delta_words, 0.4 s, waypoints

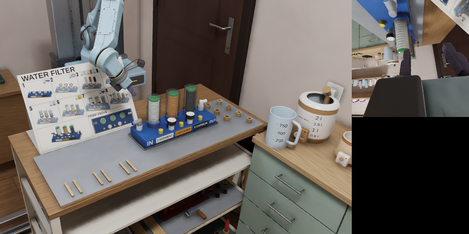R -134 580 1149, 46 82 33, -60 1 80, 60. Base. Camera 1584, 3 51 86, 100 -5 0

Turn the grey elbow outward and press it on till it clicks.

R left 19 up 62 away 42 tipaway 0 B500500500
